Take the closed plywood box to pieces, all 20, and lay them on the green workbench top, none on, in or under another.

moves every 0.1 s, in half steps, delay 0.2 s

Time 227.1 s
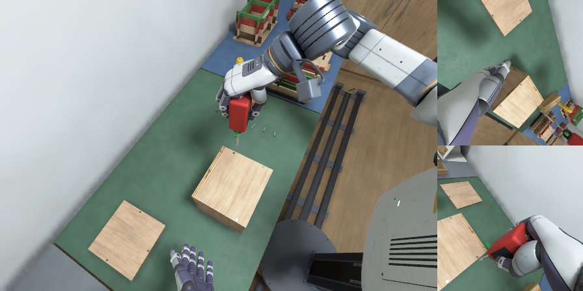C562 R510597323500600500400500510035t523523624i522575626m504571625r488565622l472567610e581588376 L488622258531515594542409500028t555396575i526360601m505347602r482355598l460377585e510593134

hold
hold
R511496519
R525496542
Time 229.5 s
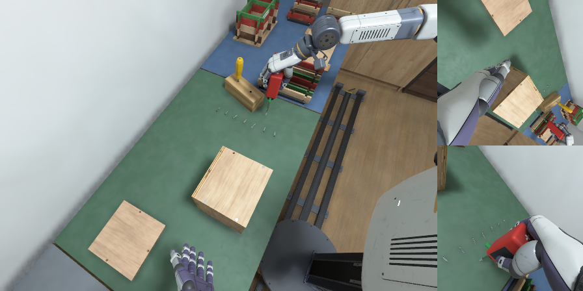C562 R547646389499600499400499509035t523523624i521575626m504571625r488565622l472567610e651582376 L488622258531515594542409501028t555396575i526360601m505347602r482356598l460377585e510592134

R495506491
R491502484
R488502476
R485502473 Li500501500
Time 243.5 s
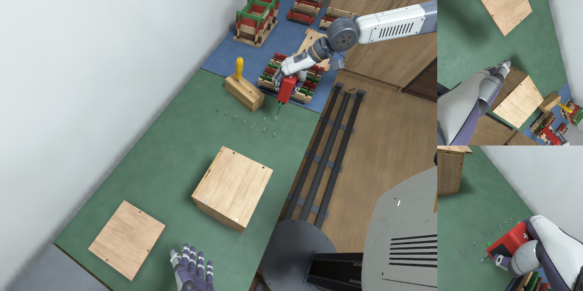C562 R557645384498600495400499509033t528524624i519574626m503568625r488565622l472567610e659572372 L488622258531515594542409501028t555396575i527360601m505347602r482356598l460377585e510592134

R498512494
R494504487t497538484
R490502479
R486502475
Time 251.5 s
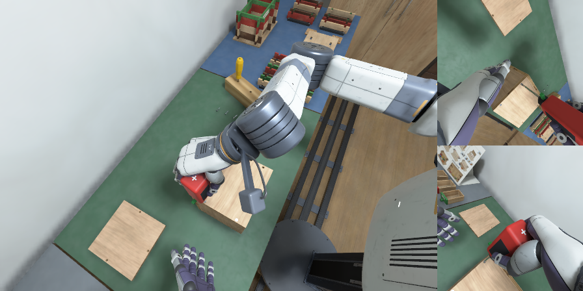C562 R486607284494599491401495511031t533525623i517574625m504567624r488565622l472567610e551592353 L489622257531515594542409500028t555396575i526359601m505347602r482356598l460377585e510593134

R498526501
R498526501
R500526500
R500526500 Li500501500
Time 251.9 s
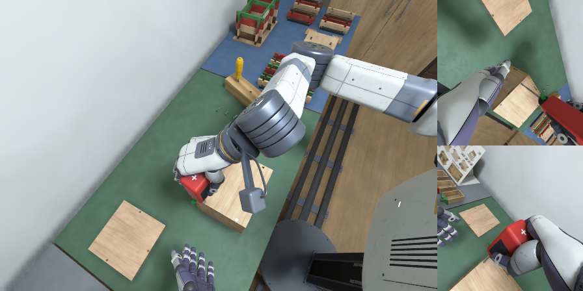C562 R486607284494599491401495511031t533525623i518574625m504567624r488565622l472567610e551592353 L489622257531515594542409500028t555396575i526359601m505347602r482355598l460377585e510593134

R500524500 Li500497496
hold
R498524501
hold
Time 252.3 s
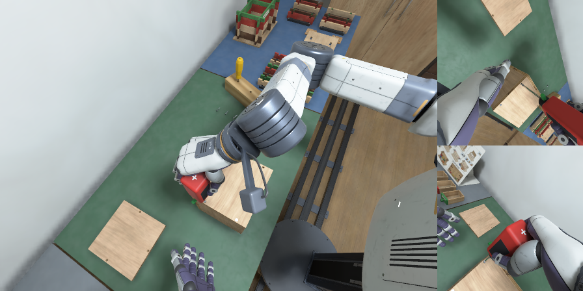C562 R486606284494599491401495511031t532525623i518574625m504567624r488565622l472567610e551592353 L489622257531515594542409500028t555396575i526360601m505347602r482356598l460377585e510593134

R498524501
hold
R498524501 Li500501500
Li501497496
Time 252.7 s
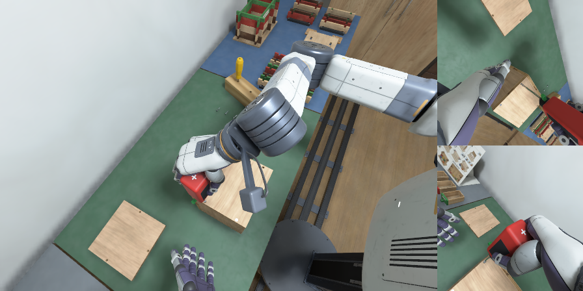C562 R486606284494599491401495510031t532525623i518574625m504567624r488565622l472567610e551592353 L489622257531515594542409500028t555396575i526359601m505347602r482355598l460377585e510593134

R498524501
R498524501
R498524501
R498524501
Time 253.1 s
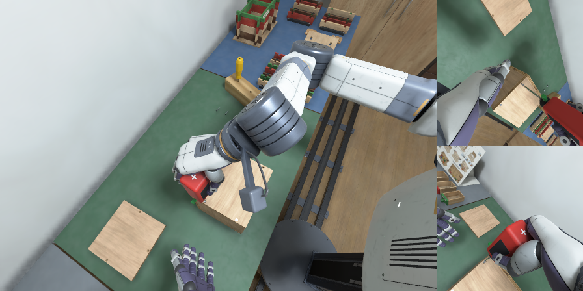C562 R486606284494599491401495510031t532525623i518574625m504567624r488565622l472567610e551591353 L489622257531515594542409500028t555396575i527359601m505347602r482356598l460377585e510593134

Li500501500
R500524503 Li500497496
hold
hold
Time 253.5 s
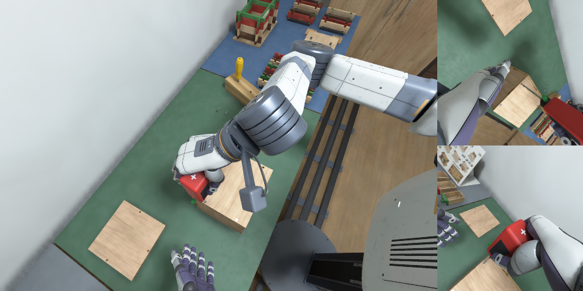C562 R486605284494599491401495510032t531525623i518575625m504568624r488565622l472567610e551591353 L489622257531515594542409500028t555396575i526360602m505347602r482356598l460377585e510593134

hold
Li500501500
R500522500 Li500497496
R500512500
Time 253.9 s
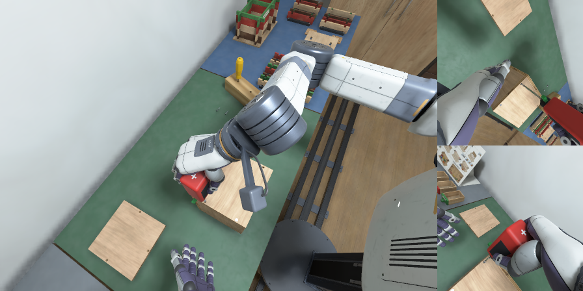C562 R486605284494599491401495510032t530525623i518575625m504568624r488565622l472567610e551591353 L489622257531515594542409500028t555396575i526360601m505347602r482355598l460377585e510593134

R498504501
R497500503e499490498
R496498501e500492500 Li500501500
Rt496538484i501473493m501488496e499492498 Li501498497
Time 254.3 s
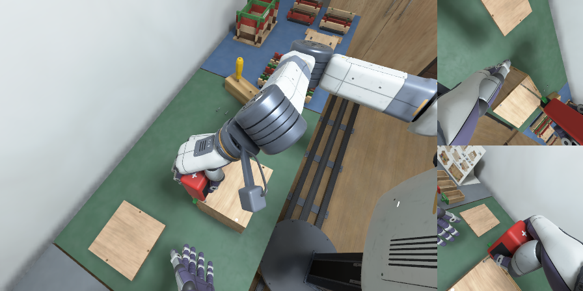C562 R486605284496600491401497510034t526524624i519575625m504570625r488565622l472567610e550590353 L488622257531515594542409500029t555396575i526359600m505347602r482356598l460377585e510593134

R500498497 Li501497496
R505498496t499538484
R506496498
R504496502t500538484
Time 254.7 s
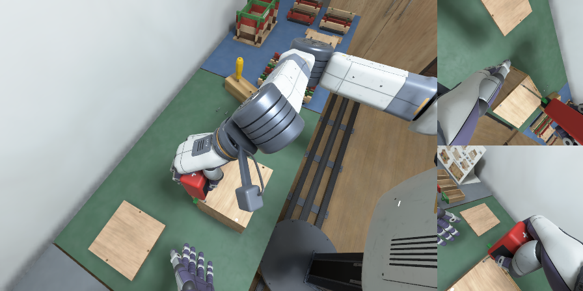C562 R486605284497600492401497510034t524524624i519575626m504571625r488565622l472567610e550589353 L488622257531515594542409500028t555396575i527360601m505347602r482356598l460377585e510592134

R502494506
R498494504 Li500497496
R496496501t501538484
R495496497
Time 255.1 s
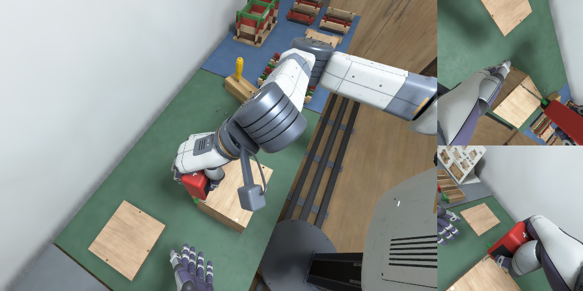C562 R486604284496600492401497510034t525524624i519575626m504571625r488565622l472567610e550589353 L488622257531515594542409500028t555396575i527360601m505347602r482356598l460377585e510592134

hold
R502496496
R505496496
R504492499
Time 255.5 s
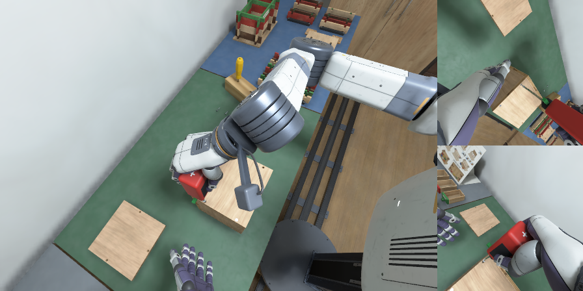C562 R486604284497600492401497510034t527524624i519575626m504570625r488565622l472567610e550589353 L488622257531515594542409500028t555396575i526360601m505347602r482355598l460377585e510592134

R501490502t500538484m500488496
R500486503
R501482502
R502478499
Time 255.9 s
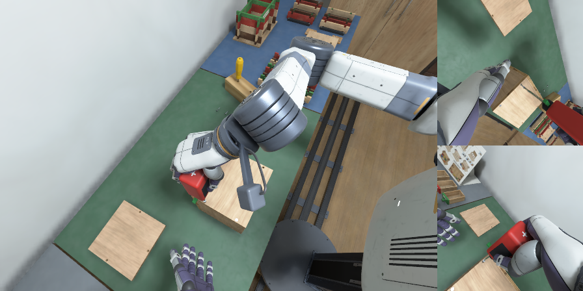C562 R486602284496600492401497510033t529524623i519575626m503569625r488565622l472567610e550588353 L488622257531515594542409500028t555396575i526360601m505347602r482356598l460377585e510592134

R503478500
R511480509
R519482516
R517488514
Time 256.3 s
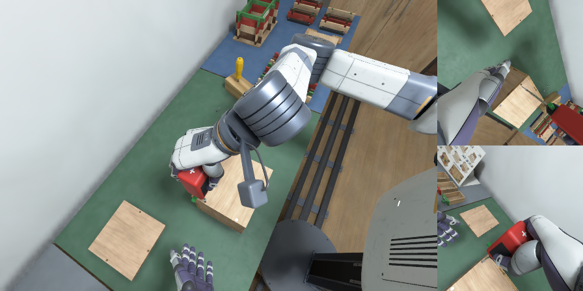C562 R487599284496600492401497510033t530524623i519575626m503568625r488565622l472567610e550586353 L488622257531515594542409500028t555396575i526360601m505347602r482355598l460377585e510592134

R509494508
hold
hold
hold
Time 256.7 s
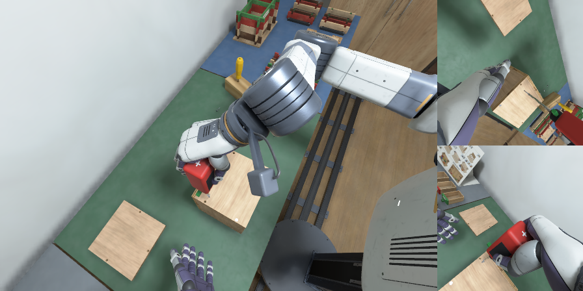C562 R489597286496600492401497510033t530524623i519575626m503568625r488565622l472567610e551586354 L488622258531515594542409500028t555396575i526360601m505347602r482356598l460377585e510592134

R500496524
R500496552
R499494591
R499496609
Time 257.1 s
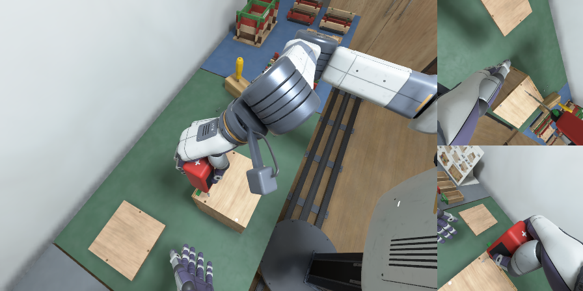C562 R489597292496600492401497510033t530524623i519575626m503568625r488565622l472567610e553586357 L488622257531515594542409500028t555396575i526359601m505347602r482356598l460377585e510592134

R498494623
R499494625e572506556
R498494626e569502549
R498500623e565506542
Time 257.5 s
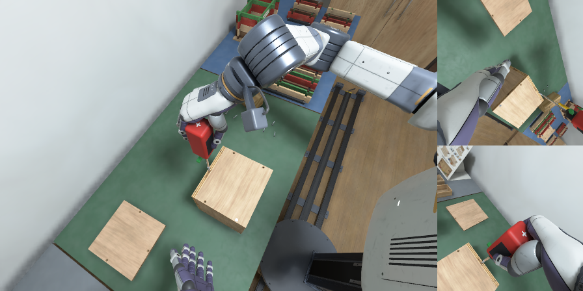C562 R488596315496600492401497510033t530524623i519575626m503568625r488565622l472567610e565588367 L488622257531515594542409500028t555396575i526359601m505347602r482355598l460377585e510592134

R497514622e563512536 Li500501500
R498528620 Li500497496
R499546615
R499556609
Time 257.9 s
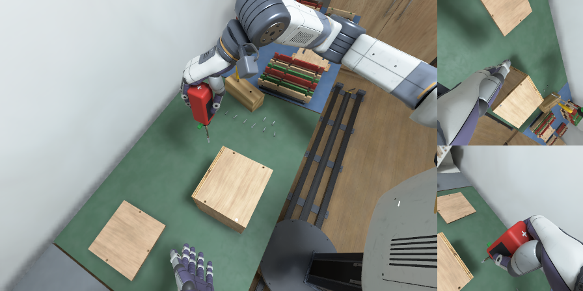C562 R488599335497600492401497510033t530524623i519575626m503568625r488565622l472567610e577590374 L488622257531515594542409500028t555396575i526361603m505347602r482355598l460377585e510592134

R499562606
R499564606
R499564609
R498564608 Li500501500
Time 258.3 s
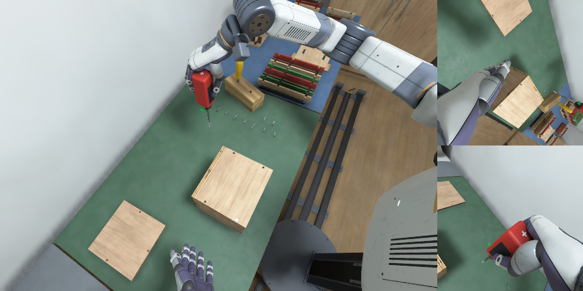C562 R487610356497600492401498510033t530524623i519575626m503568625r488565622l472567610e587596377 L488622257531515594542409500028t555396575i526359601m505347602r482355598l460377585e510592134

R498562605 Li501497496
R499564606t499538484m501490496
R499562606
R498562608
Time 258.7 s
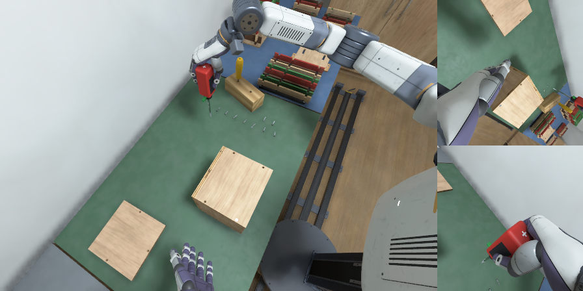C562 R487623376497600491400498510032t530524623i519575626m503568625r488565622l472567610e591600378 L488622257531515594542409500028t555396575i526360601m505347602r482355598l460377585e510592134

R496562606
R498562605 Li500501500
R498562602 Li500497496
R498558589
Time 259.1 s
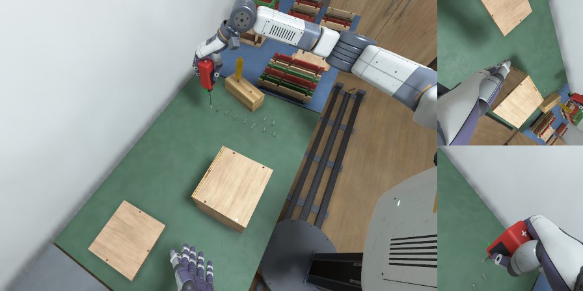C562 R486637399497600491401498510032t531524623i519575626m504568624r488565622l472567610e589603377 L488622257531515594542409501028t555396575i526361602m505347602r482356598l460377585e510592134

R498552562
R500544534
R501530510 Li500501500
R500518500 Li500497496
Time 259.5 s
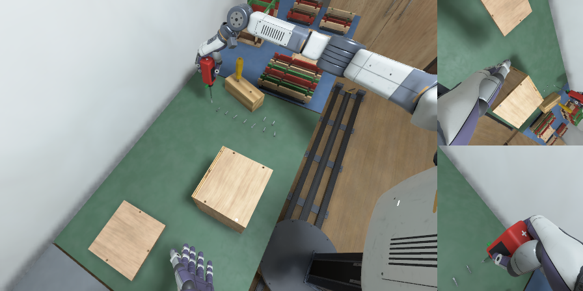C562 R486646410497600491401497510032t531524623i519575626m504568624r488565622l472567610e583604374 L488622258531515594542409501029t555396575i526359600m505347602r482355598l460377585e510592134

R495506491e500498500
R491500484
R488500476
R485500473t496537485 Li500501500
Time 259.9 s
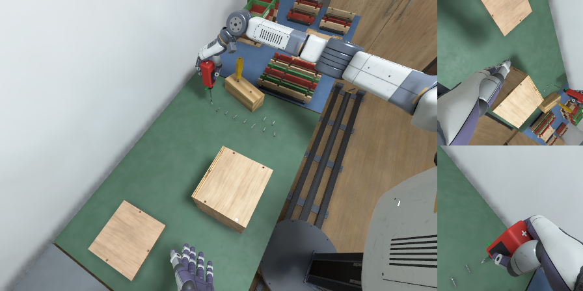C562 R485649409496600492401497510032t531524623i519574626m504568624r488565622l472567610e582604373 L488622257531515594542409500029t555396575i526359600m505347602r482355598l460377585e510592134

R485498471
R484500469 Li501497496
R482494470
R481482469
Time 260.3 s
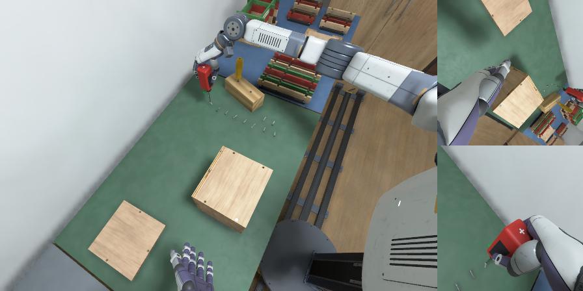C562 R483649404497600492401498510032t531524623i518574626m504568624r488565622l472567610e582605373 L488622257531515594542409500027t555396575i526362603m505347602r482355598l460377585e510592134

R480458464
R479442460
R485450471 Li500497496
R494476484
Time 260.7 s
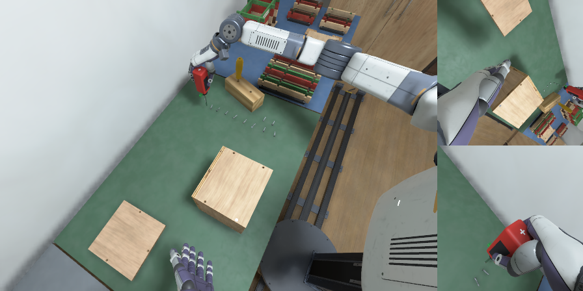C562 R478642397496600492401497510032t531524623i518574626m504568624r488565622l472567610e581604373 L488622257531515594542409500028t555396575i527360601m505347602r482356598l460377585e510592134

hold
hold
hold
hold
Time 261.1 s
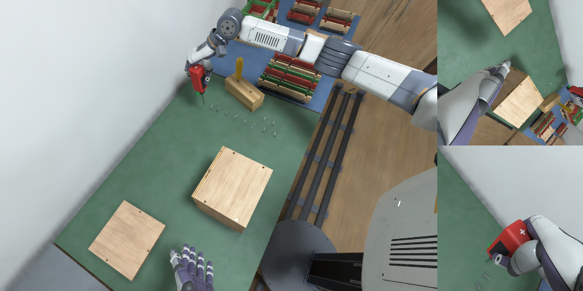C562 R478640396497600492401497510032t531524623i518574626m504568624r488565622l472567610e580603373 L488622258531515594542409500028t555396575i526360601m505347602r482356598l460377585e510592134

R502496499
hold
hold
hold
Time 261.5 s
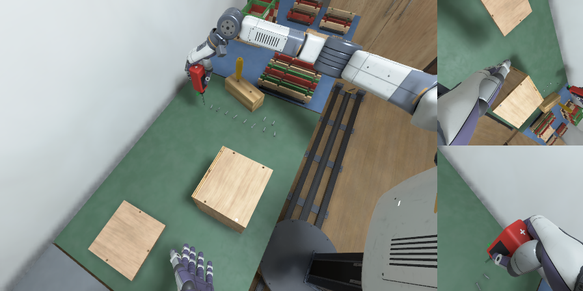C562 R478640396497600492401497510032t531524623i518574626m504568624r488565622l472567610e581603373 L488622257531515594542409500028t555396575i526360601m505347602r482356598l460377585e510592134

R518486506500504500500t495537485
R537474513498508501500
R564458522497512503500
R579454524497516503500e584486533
R593458531497518503500e601484532
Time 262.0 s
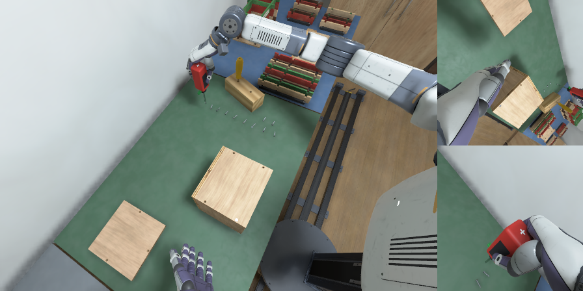C562 R482638397496600492401497513032t531524623i518574626m504568624r488565622l472567610e587603376 L488622257532515594542409500028t555396575i526360601m505347602r482355598l460377585e510592134

R600468533497520503500
R604480535497520503500
R605490533497520503500
R607498535497520503500
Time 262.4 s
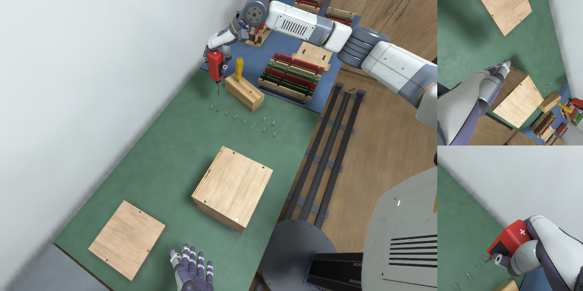C562 R500631403493599491403495525032t531524623i518574626m504568624r488565622l472567610e606600381 L488622257531515594542409500028t555396575i526360601m505347602r482355598l460377585e510592134

R605498536497520503500
R597502533496518501500
R584506528496514501500
R565514520
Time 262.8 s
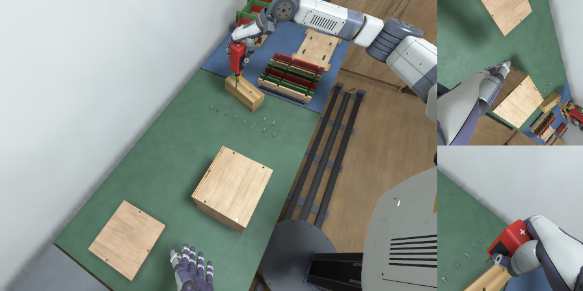C562 R519630410490599490408494538032t531524623i518574626m504568624r488565622l472567610e627597382 L488622257532515594542409500028t555396575i526359601m505347602r482355598l460377585e510592134

R546514516
R522510507500500500500
hold
hold
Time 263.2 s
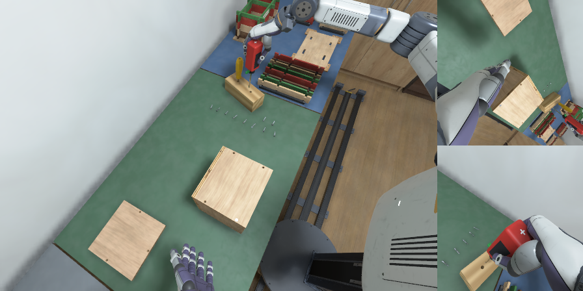C562 R531633414489599489410494542032t531524623i518574626m504568624r488565622l472567610e636594380 L488622257531515594542409500028t555396575i526359601m505347602r482355598l460377585e510592134

hold
R503504495
R505512490 Li500501500
R504520489 Li500497496
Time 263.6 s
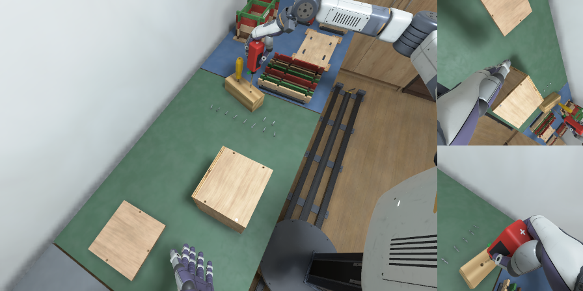C562 R531634414489599489410494542032t531524623i518574626m504568624r488565622l472567610e636594380 L488622257531515594542409500028t555396575i526359601m505347602r482355598l460377585e510592134

R502520493
R500518494t494537485
R500518497
R502524499
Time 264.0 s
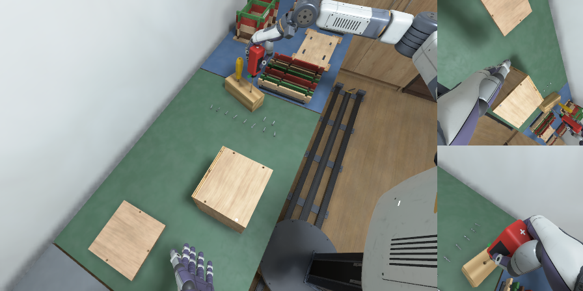C562 R532638412489599489410494542032t531524623i518574626m504568624r488565622l472567610e637594380 L488622257531515594542409500028t555396575i526359601m505347602r482355598l460377585e510592134

R500534500
R500544500 Li500501500
R500552500 Li501497496
R500552500
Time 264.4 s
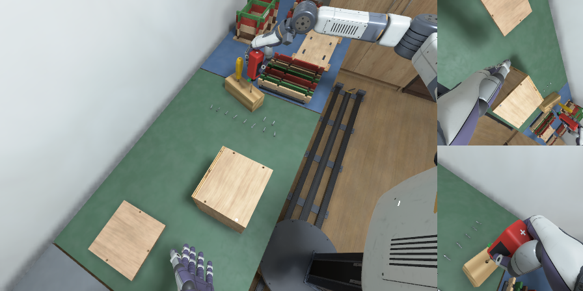C562 R532645412489599489410494542032t529524623i519575626m504568624r488565622l472567610e637596380 L488622257531515594542409500028t555396575i526361602m505347602r482355598l460377585e510592134

R500544500
R502526499
R502510499
Li500501500
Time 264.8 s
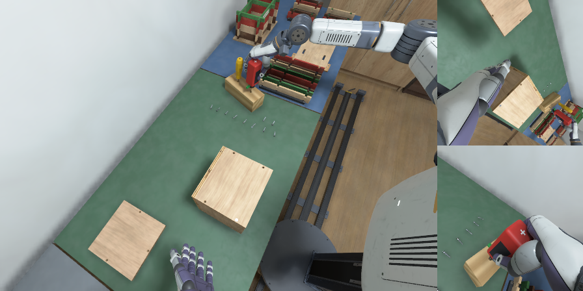C562 R532653412489599489409494542033t529524623i519575626m504568624r488565622l472567610e636598379 L488622258531515594542409500029t555396575i527359600m505347602r482355598l460377585e510592134

Li500497496
hold
R500498500t498520494i500486497m501495498
Rt499500500i500499500m500499500
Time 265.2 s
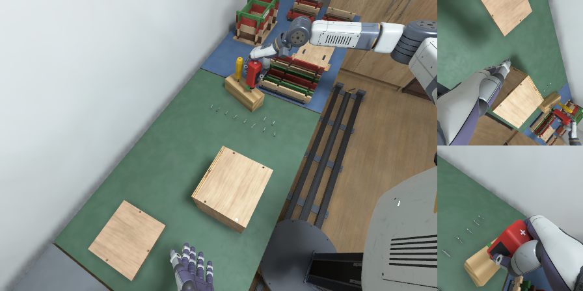C562 R532653412489599489410494542033t529524623i518575626m504568624r488565622l472567610e636598379 L488622257531515594542409500028t555396575i526359601m505347602r482356598l460377585e510592134

Rt500498500i500502500m500502500r500502500l500502500 Li500501500
Rt500497500i500504500m500504500r500505500l500505500 Li500497496
Rt497490500i500510500m500511500r500515500l500515500
Rt491485500i502513499m500515500r500514500l500515500
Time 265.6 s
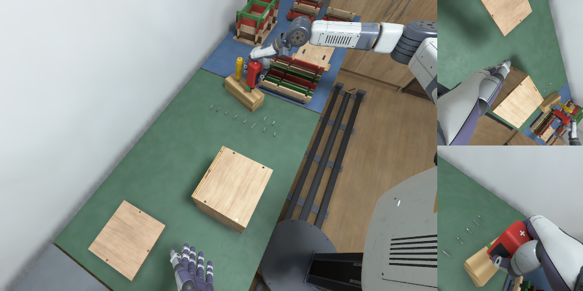C562 R532653412489599489410494542039t530521624i518577626m504571625r488567622l472569610e636598379 L488622257531515594542409500028t555396575i526361602m505347602r482355598l460377585e510592134

Rt489490500i502507499m500510500r500513500l501510500
Rt491496500i502499499m500504500l501506499 Li500501500
Rt494500500i501497500
Li501497496
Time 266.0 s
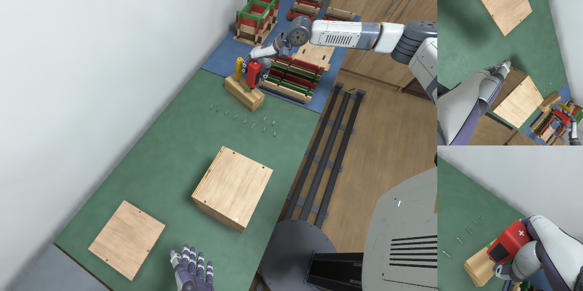C562 R532653412489599489410494542062t519508624i520587625m504584625r488584622l472584610e636598379 L488622257531515594542409500028t555396575i526360601m505347602r482356598l460377585e510592134

Rl500501500
Ri500499500
hold
hold
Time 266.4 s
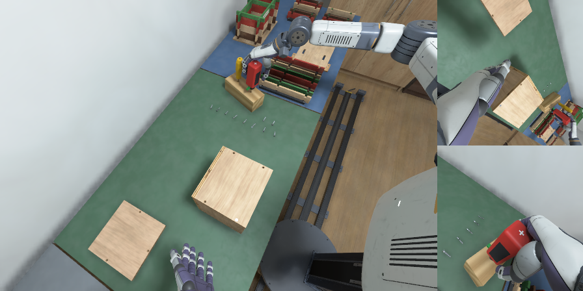C562 R532653412489599489410494542061t516509624i521584625m504584625r488585622l473587609e636598379 L488622257531515594542409500028t555396575i526360601m505347602r482356598l460377585e510592134

Li500497496
hold
R499500498502506499500
R497500497503516495500
R495500494505524490500
R495500494506530489500
R495498494509532489500e487500503
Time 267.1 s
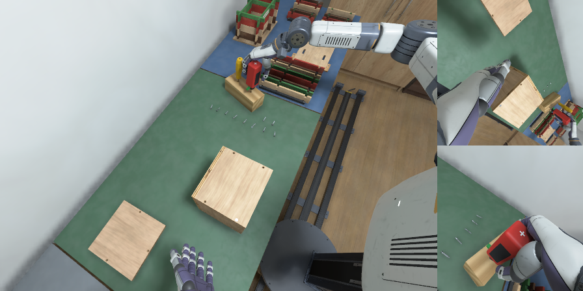C562 R531653412492599493414497552061t516509624i521584625m504584625r488585622l473587609e636598379 L488622257531515594542409500028t555396575i526360601m505347602r482356598l460377585e510592134

R495498494509532489500e484502503
R495498494508530491500
R496500495505528490500
R496500498505520493500
